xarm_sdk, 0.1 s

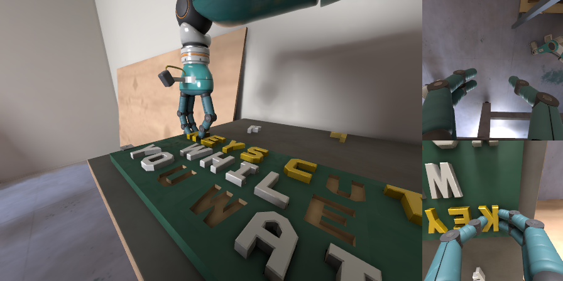R 491 179 34, -1 2 -100, 40 91 1, 16, tips 0 -17 145, 12 16 146, -12 16 146. L 251 636 153, 0 0 -100, -43 -90 0, 56, tips 0 37 145, 12 -35 147, -12 -36 146. Base. Camera 183 31 132, 88 32 -34, 34 -94 0
right.set_servo_cartesian([490.5, 179.3, 33.5, 179.4, -0.8, 156.2])
right.set_gripper_position(108)
right.move_thumb(0.0, -16.7, 145.1)
right.move_index(11.5, 16.5, 146.4)
right.move_middle(-11.5, 16.3, 146.5)
left.set_servo_cartesian([251.2, 636.5, 152.7, -179.8, -0.1, -25.5])
left.set_gripper_position(378)
left.move_thumb(0.0, 37.4, 145.4)
left.move_index(11.5, -35.4, 146.6)
left.move_middle(-11.5, -36.1, 146.4)
base.move(0.0, 0.0, 0.0)

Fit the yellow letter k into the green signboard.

right.set_servo_cartesian([491.4, 179.6, 32.5, 179.4, -0.8, 156.1])
right.set_gripper_position(10)
right.move_thumb(0.0, -14.2, 144.1)
right.move_index(11.5, 13.5, 145.4)
right.move_middle(-11.5, 13.3, 145.5)
left.set_servo_cartesian([251.7, 636.6, 152.7, -179.8, -0.1, -25.5])
left.set_gripper_position(377)
left.move_thumb(0.0, 37.1, 145.3)
left.move_index(11.5, -36.1, 146.7)
left.move_middle(-11.5, -36.3, 146.3)
base.move(0.0, -0.1, 0.0)
